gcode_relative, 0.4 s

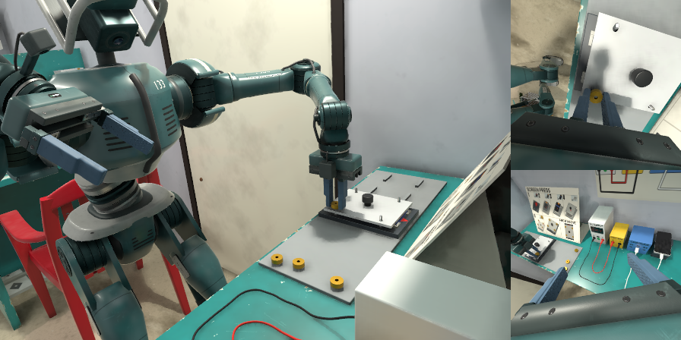R 395 -195 1112, 70 40 -59, 52 -85 4, 110. L 436 273 853, 0 0 -100, 100 2 0, 21. Base. Camera 810 -392 1234, -64 68 -35, 75 65 -10

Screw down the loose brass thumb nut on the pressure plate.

T2 G91 G1 X0.0 Y0.0 Z0.0 A0.0 B0.0 C-48.6 S13.7
